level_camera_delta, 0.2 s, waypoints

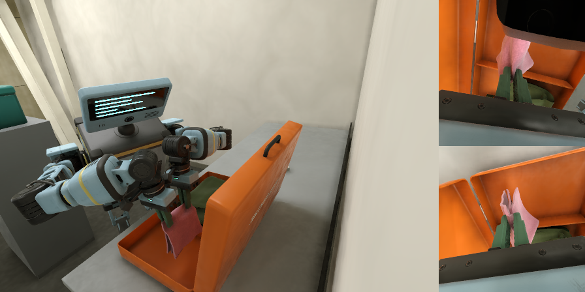R -193 461 520, 13 99 3, -86 10 51, 8. L -147 461 604, 4 99 -14, -85 10 52, 7. Base. Camera 678, -3 39 92, 100 7 0

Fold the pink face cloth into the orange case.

R500500499500500500497 L500500500500500500497
